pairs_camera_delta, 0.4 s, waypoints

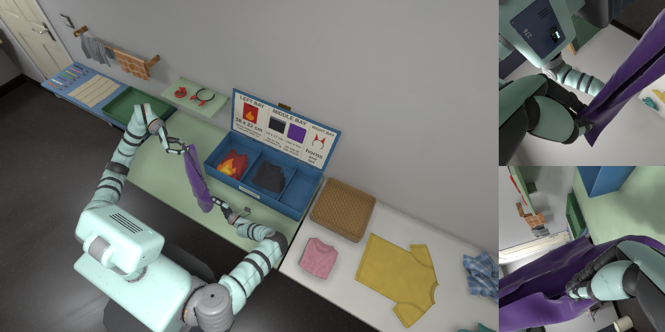R -167 151 1253, -73 -58 -38, -30 -22 93, 0, tips 12 37 105, 18 40 105, 3 37 105. L -234 -68 1018, 97 18 18, 10 -92 37, 0, tips 11 -39 102, 18 -44 105, 2 -43 104. Base. Camera 1385, 1 -56 -83

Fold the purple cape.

R: position x=+2 y=+0 z=+0 rotation rx=-0.3 ry=-0.2 rz=+0.1 thumb thumb_x=+5 thumb_y=+34 thumb_z=-19 index index_x=-4 index_y=-22 index_z=-13 middle middle_x=+1 middle_y=-10 middle_z=-6 | L: position x=+2 y=+0 z=+0 rotation rx=+0.0 ry=-0.1 rz=+0.1 thumb thumb_x=+6 thumb_y=-24 thumb_z=-14 index index_x=-2 index_y=+19 index_z=-10 middle middle_x=+2 middle_y=+7 middle_z=-4 | base forward=-18 left=+60 turn_left=+0.0
